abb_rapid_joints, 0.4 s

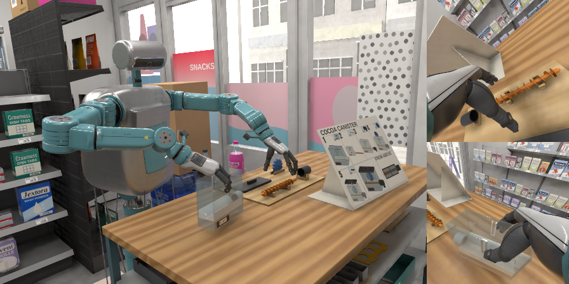R joints 87 77 -91 117 61 -38 76, 514 -283 141, 12 51 -85, 97 -22 0, 58, tips 15 11 124, 20 84 125, 4 84 125. L joints 92 21 -97 74 59 -55 53, 637 81 86, 0 0 -100, -98 21 0, 96, tips 15 12 123, 21 -106 124, 4 -106 125. Torso joints 320. Base. Camera 892 -1225 493, -37 91 -21, 93 37 -5
T_ROB_R: MoveAbsJ [87.0,76.7,-91.0,116.5,60.9,-38.1,76.2], vmax, fine, tool0;
T_ROB_R: g_MoveTo 57.9;
T_ROB_R: Set_thumb [14.7,11.3,124.4];
T_ROB_R: Set_index [20.4,84.0,125.4];
T_ROB_R: Set_middle [3.8,84.4,125.1];
T_ROB_L: MoveAbsJ [91.6,20.7,-96.9,73.7,58.8,-54.8,52.8], vmax, fine, tool0;
T_ROB_L: g_MoveTo 96.0;
T_ROB_L: Set_thumb [15.2,12.0,123.1];
T_ROB_L: Set_index [21.2,-105.7,124.2];
T_ROB_L: Set_middle [4.1,-106.2,125.3];
Set_torso [320.2];
Set_base [0.0,0.0,0.0];

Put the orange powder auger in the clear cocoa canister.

T_ROB_R: MoveAbsJ [87.0,77.1,-91.0,116.7,61.6,-37.9,75.4], vmax, fine, tool0;
T_ROB_R: g_MoveTo 43.0;
T_ROB_R: Set_thumb [17.2,44.6,117.2];
T_ROB_R: Set_index [20.1,63.1,122.4];
T_ROB_R: Set_middle [4.2,71.5,123.0];
T_ROB_L: MoveAbsJ [90.9,20.5,-97.0,73.3,58.1,-54.0,52.7], vmax, fine, tool0;
